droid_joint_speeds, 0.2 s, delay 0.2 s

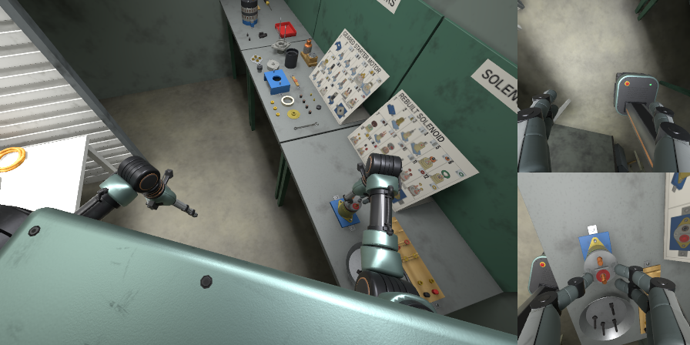R joints 13 -1 85 -7 -95 67, 500 -255 942, 5 -11 -99, 38 -92 12, 30, tips 0 -24 146, 12 23 146, -12 23 147. L joints -27 44 123 38 -88 113, 292 360 979, 0 0 -100, 0 -100 0, 126, tips 0 75 145, 12 -74 147, -12 -74 147. Torso joints 915. Base. Camera 115 19 1660, 49 12 -86, 25 -97 0

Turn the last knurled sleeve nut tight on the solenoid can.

[0.03, 0.00, -0.04, 0.07, -0.23, 2.12, 0.72, 0.000, 0.000, 0.000, 0.000, 0.000, 0.000, 0.000, 0.000, 0.000, 0.00, 0.00, 0.00, 0.00, 0.00, 0.00, 0.00, 0.000, 0.000, 0.000, 0.000, 0.000, 0.000, 0.000, 0.000, 0.000, 0.000, 0.000, 0.000, 0.00]
